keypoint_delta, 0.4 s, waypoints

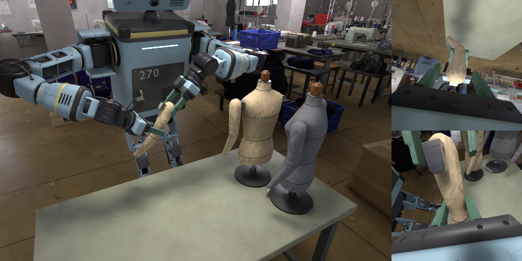R -142 438 832, 69 55 47, 54 4 -84, 38. L -98 355 855, -65 71 -29, 41 1 -91, 75. Base. Camera 733, 0 47 88, 100 0 0

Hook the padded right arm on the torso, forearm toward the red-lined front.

R500500500520501468480498532 L488513495500500499500500499 B500500500
